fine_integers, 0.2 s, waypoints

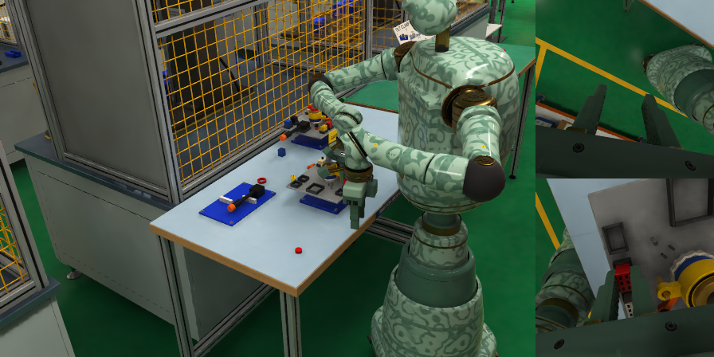R 308 -44 107, 1 0 -100, 72 -69 0, 15. L 369 330 210, 0 0 -100, -48 -88 0, 43. Base. Camera 661 1474 990, -6 -87 -49, -99 10 -7
30801,-4406,10669,-28875,-12349,-132,1476,36873,33025,21040,-30454,7708,-17,4308,0,0,0

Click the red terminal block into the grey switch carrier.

30781,-4476,9436,-28907,-12348,-144,0,36872,32992,21052,-30450,7707,-18,4308,1,-8,1
